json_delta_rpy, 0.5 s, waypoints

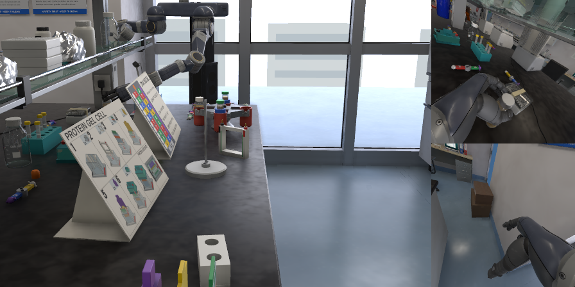R 365 -375 193, 32 -7 -95, 9 -99 11, 96, tips 15 -12 123, 24 106 124, 6 106 125, -10 40 66, -21 39 60. L 768 252 114, 37 -80 -47, -91 -40 -3, 40, tips 15 -19 125, 24 -74 126, 6 -74 125, -10 -40 66, -21 -39 60. Base. Camera 2041 2204 545, -69 -67 -28, -70 72 0

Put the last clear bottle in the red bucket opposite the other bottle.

{"right": {"position": {"x": 0.0, "y": -0.5, "z": -0.2}, "rotation": {"roll": 0.2, "pitch": 0.1, "yaw": 0.0}, "thumb": {"thumb_x": 0.1, "thumb_y": -0.5, "thumb_z": -0.2}, "index": {"index_x": -0.1, "index_y": 0.2, "index_z": 0.2}, "middle": {"middle_x": 0.0, "middle_y": -0.2, "middle_z": -0.2}, "ring": {"ring_x": -0.1, "ring_y": 0.7, "ring_z": -0.1}, "little": {"little_x": 0.3, "little_y": 0.1, "little_z": 0.1}}, "left": {"position": {"x": 0.8, "y": -2.2, "z": -0.1}, "grip": 0.16, "thumb": {"thumb_x": 2.1, "thumb_y": -26.7, "thumb_z": -7.3}, "index": {"index_x": -1.3, "index_y": 16.3, "index_z": -3.2}, "middle": {"middle_x": -0.3, "middle_y": 14.6, "middle_z": -4.2}, "ring": {"ring_x": 0.0, "ring_y": 0.0, "ring_z": -2.0}, "little": {"little_x": 0.0, "little_y": -0.5, "little_z": -2.0}}, "base": {"forward": 0.2, "left": -0.1, "turn_left": 0.0}}
